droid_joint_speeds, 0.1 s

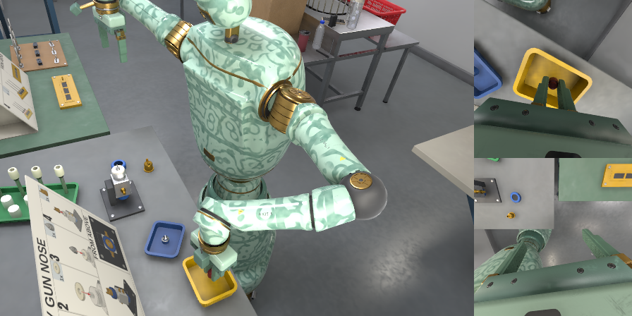R joints 154 75 -101 132 -106 141 -173, 299 -310 314, 0 1 -100, 0 -100 -1, 110. L joints 116 71 -123 119 110 -85 74, 415 349 40, 0 0 -100, -4 100 0, 18. Torso joints 266. Base. Camera 719 691 821, -53 -53 -66, -75 65 9

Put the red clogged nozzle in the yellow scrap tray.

[0.00, 0.00, 0.00, 0.00, 0.00, 0.00, 0.00, 0.00, -0.17, -0.06, -0.02, -0.08, -0.17, 0.18, -0.04, 1.00, 0.000, 0.000, 0.000, 0.00]
